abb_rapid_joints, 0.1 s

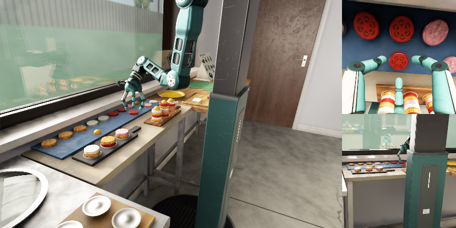R joints 19 3 104 41 -101 103, 400 -35 50, 0 0 -100, -37 -93 0, 65, tips 0 -41 152, 36 21 152, -35 20 152. Torso joints 763. Base. Camera -292 851 426, 43 -83 -35, -88 -47 4
MoveAbsJ [19.0,2.6,104.2,41.0,-101.2,103.0], vmax, fine, tool0;
g_MoveTo 65.4;
Set_thumb [0.0,-41.2,152.2];
Set_index [35.6,20.5,152.3];
Set_middle [-35.4,20.4,152.0];
Set_torso [763.4];
Set_base [0.0,0.0,0.0];

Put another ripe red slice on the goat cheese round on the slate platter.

MoveAbsJ [18.8,2.3,101.5,40.6,-98.7,101.1], vmax, fine, tool0;
g_MoveTo 65.3;
Set_thumb [0.0,-41.3,152.2];
Set_index [35.1,20.3,152.3];
Set_middle [-35.4,20.9,152.0];
